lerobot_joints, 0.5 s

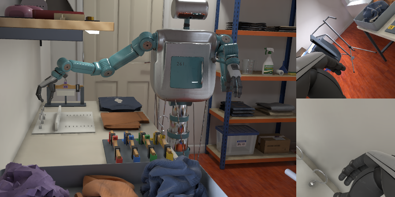R joints -21 47 61 73 27 -68 30, 166 -813 138, 0 0 -100, 16 -99 0, 25, tips 15 27 124, 24 67 126, 7 67 125. L joints 44 -4 -17 103 -3 -107 16, 544 118 266, 0 0 -100, -100 0 0, 96, tips 15 12 123, 21 -106 124, 4 -106 125. Torso joints 375. Base. Camera 2006 -492 548, -97 14 -21, 13 99 4
{"right_j1.pos": -20.6, "right_j2.pos": 47.4, "right_j3.pos": 61.2, "right_j4.pos": 73.0, "right_j5.pos": 27.4, "right_j6.pos": -67.9, "right_j7.pos": 29.9, "right_grip.pos": 26, "right_thumb_x.pos": 15.1, "right_thumb_y.pos": 26.9, "right_thumb_z.pos": 124.4, "right_index_x.pos": 24.2, "right_index_y.pos": 66.9, "right_index_z.pos": 125.7, "right_middle_x.pos": 6.6, "right_middle_y.pos": 67.0, "right_middle_z.pos": 125.2, "left_j1.pos": 44.3, "left_j2.pos": -3.7, "left_j3.pos": -17.1, "left_j4.pos": 102.8, "left_j5.pos": -2.7, "left_j6.pos": -106.6, "left_j7.pos": 16.5, "left_grip.pos": 100, "left_thumb_x.pos": 15.1, "left_thumb_y.pos": 12.0, "left_thumb_z.pos": 123.1, "left_index_x.pos": 21.2, "left_index_y.pos": -105.6, "left_index_z.pos": 124.2, "left_middle_x.pos": 4.1, "left_middle_y.pos": -106.2, "left_middle_z.pos": 125.3, "t1.pos": 375.4, "forward.pos": 0.0, "left.pos": 0.0, "turn_left.pos": 0.0}

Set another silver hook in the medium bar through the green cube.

{"right_j1.pos": -21.3, "right_j2.pos": 47.1, "right_j3.pos": 64.3, "right_j4.pos": 64.7, "right_j5.pos": 26.6, "right_j6.pos": -62.6, "right_j7.pos": 28.1, "right_grip.pos": 26, "right_thumb_x.pos": 15.1, "right_thumb_y.pos": 26.9, "right_thumb_z.pos": 124.4, "right_index_x.pos": 24.2, "right_index_y.pos": 66.8, "right_index_z.pos": 125.7, "right_middle_x.pos": 6.9, "right_middle_y.pos": 67.2, "right_middle_z.pos": 125.3, "left_j1.pos": 44.3, "left_j2.pos": -3.6, "left_j3.pos": -17.0, "left_j4.pos": 102.8, "left_j5.pos": -2.7, "left_j6.pos": -106.6, "left_j7.pos": 16.5, "left_grip.pos": 100, "left_thumb_x.pos": 15.1, "left_thumb_y.pos": 12.0, "left_thumb_z.pos": 123.1, "left_index_x.pos": 21.2, "left_index_y.pos": -105.6, "left_index_z.pos": 124.2, "left_middle_x.pos": 4.1, "left_middle_y.pos": -106.2, "left_middle_z.pos": 125.3, "t1.pos": 375.4, "forward.pos": 0.0, "left.pos": -0.1, "turn_left.pos": 0.0}
